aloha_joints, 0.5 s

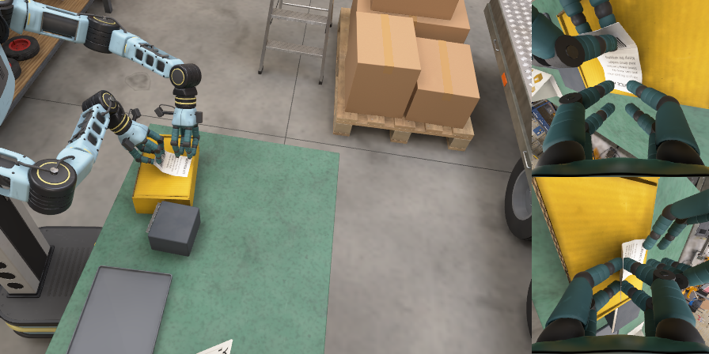R joints 71 16 -97 103 34 -87 95, 488 2 119, 57 -6 -82, 82 -2 58, 0, tips 19 -2 130, 19 8 130, -19 5 130, -19 -5 130. L joints 62 19 -64 62 87 -73 -71, 568 18 122, -3 -54 -84, 22 82 -53, 15, tips 19 15 131, 19 -16 131, -19 -16 131, -19 15 131. Torso joints 799. Base. Camera 721 -877 1135, 6 62 -78, 100 -3 6
[1.080, 0.323, -1.119, 1.077, 1.515, -1.269, -1.234, 0.13, 0.019, 0.015, 0.131, 0.019, -0.016, 0.131, -0.019, -0.016, 0.131, -0.019, 0.015, 0.131, 1.244, 0.280, -1.684, 1.793, 0.599, -1.518, 1.652, 0.00, 0.019, -0.002, 0.130, 0.019, 0.008, 0.130, -0.019, 0.005, 0.130, -0.019, -0.005, 0.130, 0.799, 0.000, 0.000, 0.000]

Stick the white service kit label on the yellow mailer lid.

[1.071, 0.252, -1.170, 0.992, 1.516, -1.200, -1.254, 0.14, 0.019, 0.015, 0.131, 0.019, -0.016, 0.131, -0.019, -0.016, 0.131, -0.019, 0.015, 0.131, 1.242, 0.281, -1.684, 1.791, 0.600, -1.513, 1.650, 0.00, 0.019, 0.017, 0.119, 0.019, -0.023, 0.109, -0.019, -0.024, 0.110, -0.019, 0.023, 0.110, 0.799, 0.000, 0.000, 0.000]
